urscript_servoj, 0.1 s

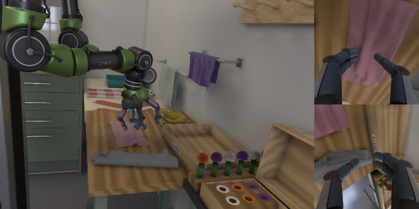R joints -26 -14 107 6 -97 31, 404 -86 137, 54 0 -84, 84 -9 54, 35, tips 0 -27 146, 12 26 146, -12 25 146. L joints -15 -1 78 18 -110 29, 368 110 40, 4 -1 -100, -97 -22 -4, 35, tips 0 26 146, 12 -26 147, -12 -26 146. Torso joints 794. Camera 199 -919 455, 25 93 -28, 97 -23 10
servoj([-0.4583, -0.2448, 1.8665, 0.1063, -1.7016, 0.5371]) # right
rq_move(185) # right
set_thumb([0.000, -0.027, 0.146]) # right
set_index([0.012, 0.026, 0.146]) # right
set_middle([-0.012, 0.025, 0.146]) # right
servoj([-0.2662, -0.0112, 1.3539, 0.3206, -1.9192, 0.5025]) # left
rq_move(184) # left
set_thumb([0.000, 0.026, 0.146]) # left
set_index([0.012, -0.026, 0.147]) # left
set_middle([-0.012, -0.026, 0.146]) # left
set_torso([0.794])

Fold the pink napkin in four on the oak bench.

rq_move(184) # right
set_middle([-0.012, 0.026, 0.146]) # right
servoj([-0.2929, 0.0117, 1.3234, 0.2636, -1.9411, 0.4172]) # left
set_thumb([0.000, 0.027, 0.146]) # left
set_index([0.012, -0.025, 0.146]) # left
set_middle([-0.012, -0.025, 0.146]) # left
